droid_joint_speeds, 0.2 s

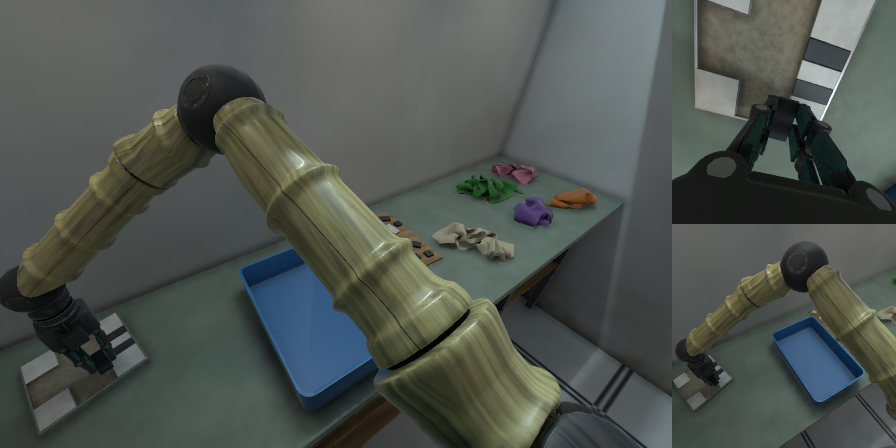R joints 116 -4 47 88 -56 -51 56, 713 196 80, 1 0 -100, 25 -97 0, 25. Torso joints 664. Base. Camera 122 -49 707, 66 -46 -60, -57 -82 0

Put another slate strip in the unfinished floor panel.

[-0.12, -0.10, -0.05, -0.07, 0.00, 0.06, -0.03, 0.82, 0.000, 0.000, 0.000, 0.00]
